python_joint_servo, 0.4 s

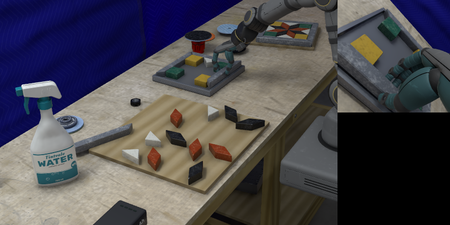R joints 4 12 -16 114 39 23 -48, 505 -105 43, 1 3 -100, 100 -4 1, 17, tips 13 24 104, 20 53 106, 5 54 105. Torso joints 510. Base. Camera -267 1331 802, 50 -72 -49, -83 -55 -4
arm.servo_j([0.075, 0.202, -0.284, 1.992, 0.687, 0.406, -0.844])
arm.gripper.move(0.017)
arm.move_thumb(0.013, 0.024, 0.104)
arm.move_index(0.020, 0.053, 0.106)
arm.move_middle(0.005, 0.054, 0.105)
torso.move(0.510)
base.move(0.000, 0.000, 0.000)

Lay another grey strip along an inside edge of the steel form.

arm.servo_j([0.088, 0.217, -0.270, 1.999, 0.720, 0.389, -0.878])
arm.gripper.move(0.002)
arm.move_thumb(0.015, 0.046, 0.096)
arm.move_index(0.018, 0.040, 0.101)
arm.move_middle(0.004, 0.044, 0.101)
